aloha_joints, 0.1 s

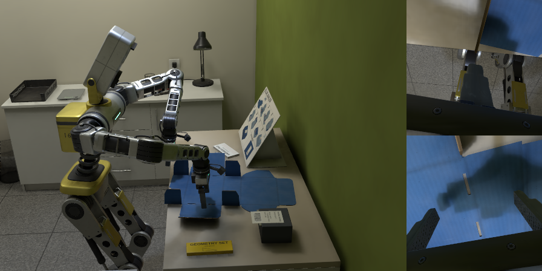R joints 94 26 -116 89 -90 64 -117, 483 -111 38, 8 0 -100, 1 -100 0, 110. L joints 100 39 -120 130 -93 67 -91, 283 133 63, -10 0 -99, 1 -100 0, 0. Torso joints 398. Base. Camera 683 -1720 1059, -11 90 -41, 99 11 -3
[1.752, 0.688, -2.091, 2.277, -1.617, 1.173, -1.589, 0.00, 1.638, 0.446, -2.018, 1.558, -1.574, 1.124, -2.037, 1.00, 0.398, 0.000, 0.000, 0.000]

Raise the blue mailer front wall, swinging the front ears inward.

[1.731, 0.683, -2.099, 2.243, -1.631, 1.162, -1.604, 0.00, 1.586, 0.413, -2.029, 1.495, -1.592, 1.097, -2.061, 1.00, 0.398, 0.000, 0.000, 0.000]
